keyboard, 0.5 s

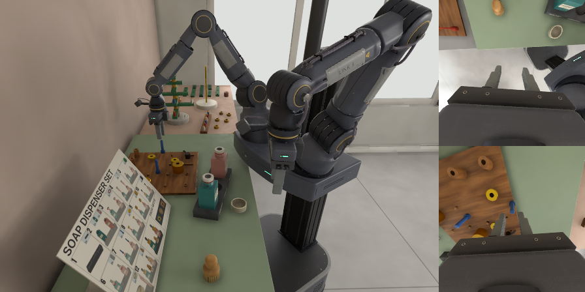R -264 563 1068, 1 100 0, 14 0 99, 28. L 135 391 504, 0 100 0, 11 0 99, 46. Base. Camera 672, 0 50 86, 100 0 0

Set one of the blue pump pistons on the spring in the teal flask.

R> a1 f12 w1
